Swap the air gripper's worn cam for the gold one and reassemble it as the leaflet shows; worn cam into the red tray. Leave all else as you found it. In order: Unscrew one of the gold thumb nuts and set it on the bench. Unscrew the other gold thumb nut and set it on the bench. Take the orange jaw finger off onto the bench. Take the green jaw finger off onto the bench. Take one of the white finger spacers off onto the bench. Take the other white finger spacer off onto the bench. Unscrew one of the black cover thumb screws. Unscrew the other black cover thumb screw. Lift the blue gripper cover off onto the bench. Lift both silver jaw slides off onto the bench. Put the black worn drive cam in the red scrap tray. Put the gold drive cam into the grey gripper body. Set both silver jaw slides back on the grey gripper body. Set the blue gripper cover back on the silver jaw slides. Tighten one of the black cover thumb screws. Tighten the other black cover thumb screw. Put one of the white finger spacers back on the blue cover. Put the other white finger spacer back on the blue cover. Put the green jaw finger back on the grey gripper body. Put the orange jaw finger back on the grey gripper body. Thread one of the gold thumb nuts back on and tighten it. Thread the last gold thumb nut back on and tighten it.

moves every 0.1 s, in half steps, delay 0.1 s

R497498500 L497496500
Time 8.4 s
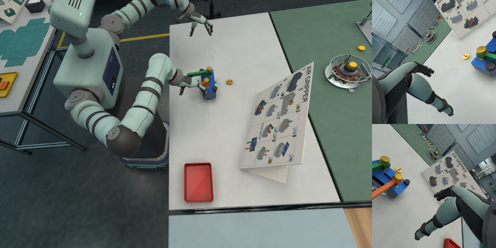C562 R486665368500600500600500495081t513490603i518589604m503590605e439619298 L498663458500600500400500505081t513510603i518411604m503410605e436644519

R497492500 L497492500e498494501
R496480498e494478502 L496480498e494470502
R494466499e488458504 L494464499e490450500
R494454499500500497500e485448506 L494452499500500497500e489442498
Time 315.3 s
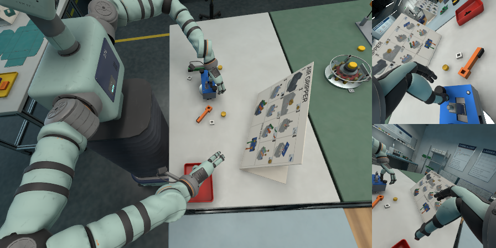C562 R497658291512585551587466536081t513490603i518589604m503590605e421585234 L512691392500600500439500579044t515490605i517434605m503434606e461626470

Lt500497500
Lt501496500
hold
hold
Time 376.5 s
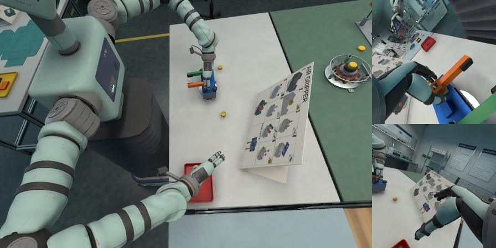C562 R498658291512585551587466536081t513490603i518589604m503590605e421585234 L501688399498600499501501600042t513488605i517434605m503434606e460618474

L500436507500496500500
L506432518500492500500e492456513
L519466548500478500500e481470521
L534504579500464500500e471492528
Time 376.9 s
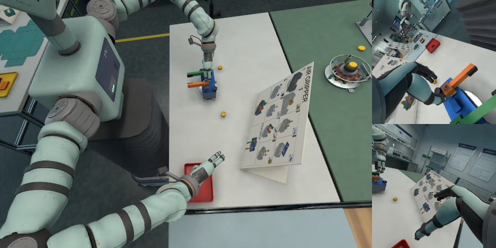C562 R498658291512585551587466536081t513490603i518589604m503590605e421585234 L503676403498600499495501600042t513488605i517434605m503434606e458610476

L540528592502460499500
L540540592500458497500
L540540592500458497500
L540540592502458499500
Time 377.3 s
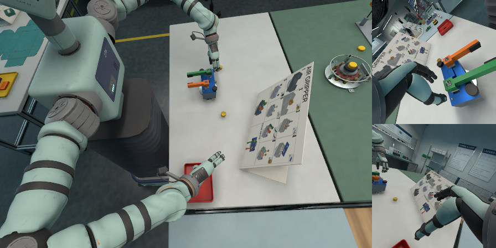C562 R498658292512585551587466536081t513490603i518589604m503590605e421585234 L512683422499600499464501593042t513488605i517434605m503434606e452610482

L539544585502460499500
L536550578503462498500
L527560562503470498500e501530494
L518568543502480499500e508540487
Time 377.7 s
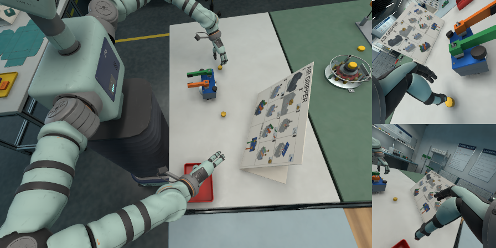C562 R497658292512585551587466536081t513490603i518589604m503590605e421585234 L521694441500600500439500579042t513488605i517434605m503434606e448615484

L509560523502490499500e508540487
L502544506500496497500e505532489
L498522501
L497504500
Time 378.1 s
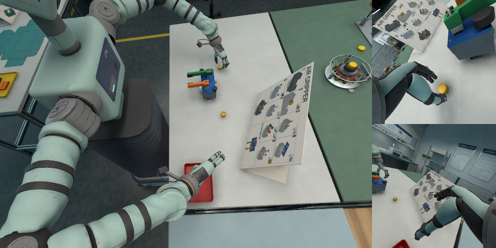C562 R498658292512585551587466536081t513490603i518589604m503590605e421585234 L523706445500600500433500574042t513488605i517434605m503434606e450624482

hold
hold
hold
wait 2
L499496498
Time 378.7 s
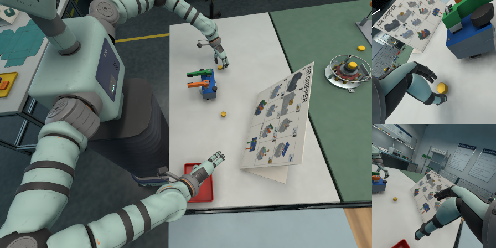C562 R498658292512585551587466536081t513490603i518589604m503590605e421585234 L523706445501600500433500574042t513488605i517434605m503434606e449624482

hold
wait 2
L497508500t500493500i500505500m500506500
L496518501
L497518502t500494500i500505500m500506500
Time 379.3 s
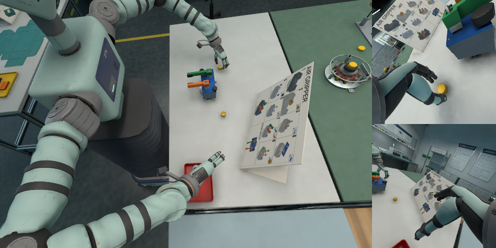C562 R498658292512585551587466536081t513490603i518589604m503590605e421585234 L523707445501600500433500574039t513487605i517435605m503435606e450625482

L498516501t500495500i500505500m500506500
Lt500495500i500505500m500506500
Lt500495500i500505500m500506500
Lt500495500i500505500m500506500
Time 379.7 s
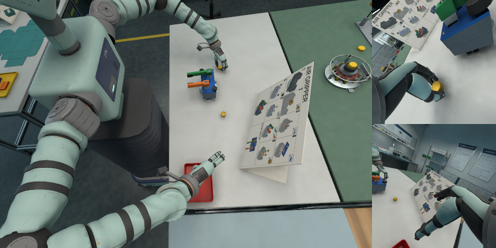C562 R498658292512585551587466536081t513490603i518589604m503590605e421585234 L523711445501600500433500574024t513479605i517442605m503444606e450628480

Lt500500499i500505500m500501500
L498498501t500495498i500502499m500502498
Lt500490497i500503498m500503498
Lt501486497i500505498m500504498
